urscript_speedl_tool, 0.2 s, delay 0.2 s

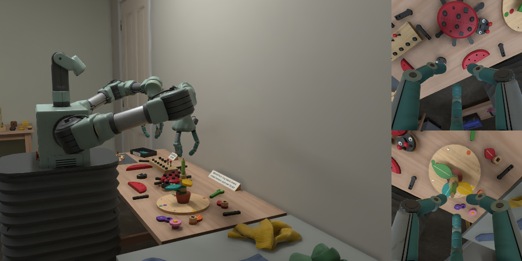R -47 320 1368, 0 100 0, 49 0 -87, 40, tips 0 -28 146, 24 14 146, -24 14 146. L -202 303 1668, -1 100 0, 44 0 -90, 43, tips 0 29 146, 25 -15 146, -25 -14 146. Base. Camera 549, 0 17 99, 100 -1 0

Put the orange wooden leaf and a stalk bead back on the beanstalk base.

speedl(in_tool([-0.058, 0.192, 0.124, 0.01, 0.00, -0.09]), a=5) # right
rq_move(181) # right
set_thumb([0.000, -0.005, 0.005]) # right
set_index([0.007, 0.007, 0.006]) # right
set_middle([-0.007, 0.006, 0.006]) # right
speedl(in_tool([-0.001, 0.004, -0.001, 0.00, 0.00, 0.00]), a=5) # left
rq_move(179) # left
set_thumb([0.000, 0.000, 0.000]) # left
set_index([0.000, 0.000, 0.000]) # left
set_middle([0.000, 0.000, 0.000]) # left
set_base([0.000, 0.000, 0.00])
